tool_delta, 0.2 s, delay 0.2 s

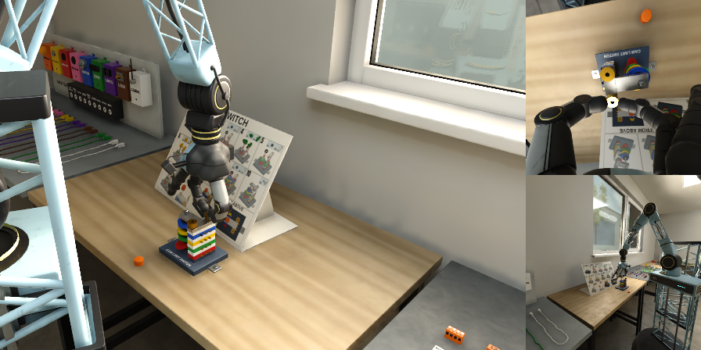R -106 520 887, 0 100 0, -58 0 82, 15, tips 0 -21 158, 30 124 157, 0 17 160, -30 125 157. Camera 636, 1 43 90, 100 -3 0

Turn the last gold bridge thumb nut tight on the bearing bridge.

R499501500500500506485t500508495i500495504m500486493r500494505
